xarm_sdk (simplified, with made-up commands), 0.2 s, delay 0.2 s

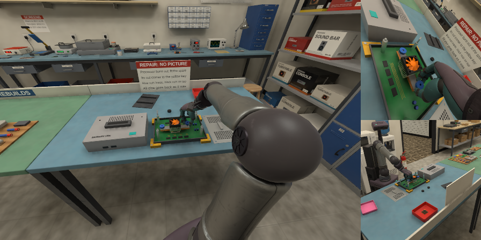R 499 -135 915, 1 0 -100, 93 36 1, 17, tips 15 30 124, 23 61 125, 6 63 125, -10 43 56, -22 42 51. Base. Head -24 37. Camera 20 118 1342, 73 -32 -60, -41 -91 0
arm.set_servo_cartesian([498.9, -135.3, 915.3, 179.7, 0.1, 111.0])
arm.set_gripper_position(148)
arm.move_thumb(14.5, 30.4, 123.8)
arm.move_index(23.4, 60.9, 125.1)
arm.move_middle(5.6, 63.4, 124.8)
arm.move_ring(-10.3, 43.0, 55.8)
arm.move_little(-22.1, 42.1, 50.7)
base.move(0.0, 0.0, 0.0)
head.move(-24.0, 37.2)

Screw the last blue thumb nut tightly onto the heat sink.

arm.set_servo_cartesian([500.0, -132.6, 912.6, 179.7, 0.1, 111.0])
arm.set_gripper_position(18)
arm.move_thumb(16.6, 50.1, 117.4)
arm.move_index(21.7, 50.8, 121.8)
arm.move_middle(5.5, 54.0, 121.2)
arm.move_ring(-10.6, 42.5, 55.6)
arm.move_little(-21.4, 41.3, 51.4)
base.move(0.0, 0.1, 0.0)
